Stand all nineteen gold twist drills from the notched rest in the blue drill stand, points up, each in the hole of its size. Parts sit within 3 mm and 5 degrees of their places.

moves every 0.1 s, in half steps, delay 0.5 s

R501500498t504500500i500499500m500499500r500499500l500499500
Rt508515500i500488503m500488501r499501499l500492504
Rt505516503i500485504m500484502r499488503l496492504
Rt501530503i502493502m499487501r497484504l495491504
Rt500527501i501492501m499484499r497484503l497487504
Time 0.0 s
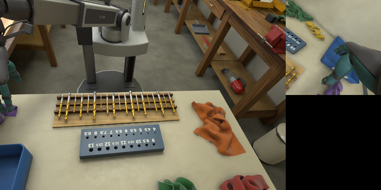C549 R419612329500600500519500402093t515490622i521603619m504605623r487605619l472601598e420570377

Rt500518500i500489501m500484498r498484502l498486504
Rt501509499i500490501m501485498r500484501l499486503
Rt500505499i500494501m501485497r501484500l501487501
Rt500504499i500494501m501486496r502485499l503487501
Rt500505498i499492500m501486495r502485498l504488500
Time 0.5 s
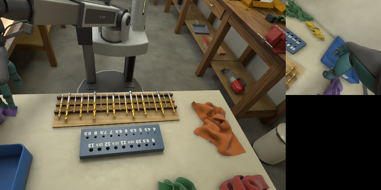C549 R419612329500600500519500402068t521508625i522591622m504591625r486595622l468593603e420570376

Rt501505499i499489500m501486494r502485497l505488499
Ri499489499m500487493r502485496l505488498
Rt500502499i500490499m500488492r502486495l505489497
Rm500488491r502486494l505489496
R501498498m500489491r502487493l504489496
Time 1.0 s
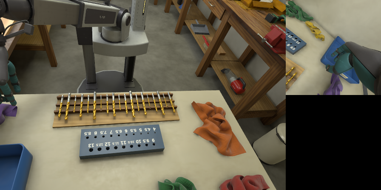C549 R419612329500600500519500402026t521530624i522578624m504564620r485568623l468569607e420570377

R501490498m500490490r502489493l504489495e499488502
R500478500m500491490r501492494l504490494e500478500
R500468500m500491489r501495495l505491493e501466503
R501460498m500492489r501496496l504492493e500460500
R501452498m501494489r501497496l504494494e501452498
